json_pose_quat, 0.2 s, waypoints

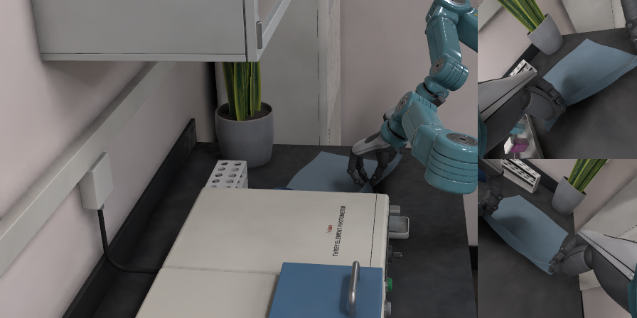R 501 -98 49, 4 13 -99, 96 -26 1, 0, tips 14 40 125, 19 49 125, 4 49 126. L 559 78 44, -1 -5 -100, -96 27 0, 0, tips 15 -41 123, 21 -56 125, 4 -57 124. Camera 489 1709 872, 20 -88 -42, -98 -19 -6
{"right": {"position": [0.501, -0.098, 0.049], "rotation": [0.039, -0.793, -0.605, -0.056], "gripper": 0.000, "thumb": [0.014, 0.040, 0.125], "index": [0.019, 0.049, 0.125], "middle": [0.004, 0.049, 0.126]}, "left": {"position": [0.559, 0.078, 0.044], "rotation": [0.020, 0.603, -0.797, 0.018], "gripper": 0.000, "thumb": [0.015, -0.041, 0.123], "index": [0.021, -0.056, 0.125], "middle": [0.004, -0.057, 0.124]}}

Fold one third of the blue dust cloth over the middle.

{"right": {"position": [0.499, -0.097, 0.043], "rotation": [0.040, -0.793, -0.605, -0.055], "thumb": [0.017, 0.057, 0.119], "index": [0.019, 0.038, 0.120], "middle": [0.005, 0.042, 0.122]}, "left": {"position": [0.557, 0.078, 0.039], "rotation": [0.021, 0.603, -0.797, 0.017], "thumb": [0.016, -0.049, 0.120], "index": [0.020, -0.050, 0.122], "middle": [0.004, -0.056, 0.124]}}
